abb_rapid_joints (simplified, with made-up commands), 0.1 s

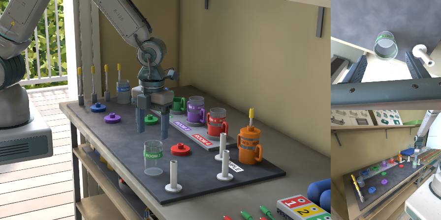R joints 45 27 6 114 -4 39 -63, 412 -292 139, 0 0 -100, 46 -89 1, 72. Torso joints 539. Base. Camera -119 -1502 656, 40 86 -33, 91 -42 0
MoveAbsJ [44.5,27.1,5.9,113.9,-4.4,38.9,-63.3], v10, fine, tool0;
g_MoveTo 71.5;
Set_torso [538.9];
Set_base [0.0,0.0,0.0];

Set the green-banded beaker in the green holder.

MoveAbsJ [44.3,27.4,5.8,114.0,-4.5,38.6,-63.1], v20, fine, tool0;
Set_base [-0.1,0.0,0.0];
